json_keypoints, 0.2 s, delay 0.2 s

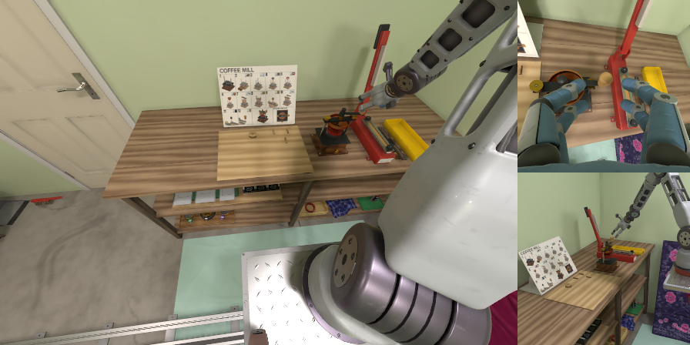R 771 -328 277, 63 -24 -74, -8 -97 24, 51, tips 19 -34 146, 18 34 146, -18 34 146, -18 -34 146. Base. Head -6 54. Camera 195 183 672, 58 -6 -81, -10 -99 0
{"arm": {"points": [695.3, -299.2, 366.2, 773.8, -293.4, 268.8, 767.9, -362.4, 286.1], "thumb": [18.7, -33.5, 146.3], "index": [18.4, 33.9, 146.5], "middle": [-18.4, 34.4, 146.3], "ring": [-18.4, -33.9, 146.4]}, "base": [0.0, 0.0, 0.000], "head": [-0.101, 0.949]}

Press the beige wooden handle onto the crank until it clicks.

{"arm": {"points": [716.4, -334.5, 343.2, 797.9, -324.3, 253.3, 795.5, -364.8, 255.8], "thumb": [18.7, -22.8, 143.8], "index": [18.4, 19.6, 143.4], "middle": [-18.4, 20.1, 143.2], "ring": [-18.4, -19.6, 143.3]}, "head": [-0.102, 0.948]}
